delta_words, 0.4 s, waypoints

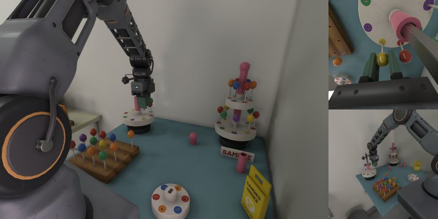R -88 237 680, 1 100 1, 40 -1 92, 22. Base. Camera 385, 0 36 93, 100 1 0

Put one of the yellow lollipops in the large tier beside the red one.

R left 1 down 9 near 1 tipaway 1 tipright 1 close 6 B500500500
